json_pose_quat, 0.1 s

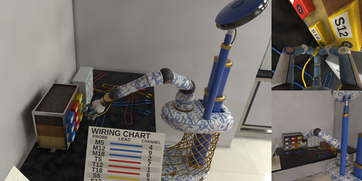R 766 132 52, 69 -16 -71, 15 -92 35, 11, tips 0 -15 132, 11 7 131, -11 7 132. Base. Camera 710 1411 990, -17 -85 -50, -99 15 7
{"arm": {"position": [0.766, 0.132, 0.052], "rotation": [0.141, 0.914, 0.135, 0.354], "gripper": 0.011, "thumb": [0.000, -0.015, 0.132], "index": [0.011, 0.007, 0.131], "middle": [-0.011, 0.007, 0.132]}, "base": [0.000, 0.000, 0.000]}

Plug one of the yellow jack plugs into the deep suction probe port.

{"arm": {"position": [0.769, 0.131, 0.050], "rotation": [0.140, 0.914, 0.135, 0.356], "gripper": 0.007, "thumb": [0.000, -0.012, 0.131], "index": [0.012, 0.007, 0.132], "middle": [-0.009, 0.003, 0.130]}}
